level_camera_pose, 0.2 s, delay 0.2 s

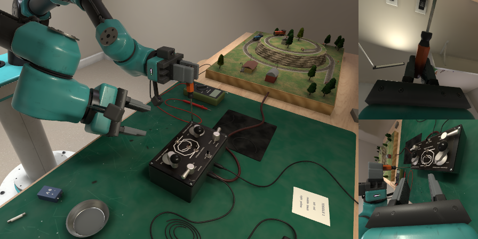R -73 316 418, 81 50 30, -13 66 -74, 44. L 41 260 544, 85 -5 -52, 52 4 85, 17. Camera 465, 3 60 80, 100 -4 0
R482579355581550530487566426044 L510565386585495448552504585017

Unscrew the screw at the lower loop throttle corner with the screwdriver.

L510565385564495423577497564000
